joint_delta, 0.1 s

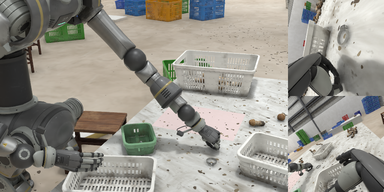R joints 9 51 -8 107 -11 24 117, 509 -227 207, 17 92 -35, 98 -19 -2, 81, tips 13 -10 103, 18 89 104, 3 90 105, -11 90 102, -24 88 86. L joints 88 12 -54 22 -10 -10 26, 834 254 7, 23 43 -87, -88 47 0, 0, tips 14 -31 90, 16 -42 92, 6 -37 53, -8 -35 48, -18 -34 43. Torso joints 26. Camera 1031 -1053 791, -34 86 -38, 93 35 -3

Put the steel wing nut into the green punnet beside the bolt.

L508508451504505496544500t501494498i501505497m500500500r499499499l500499499
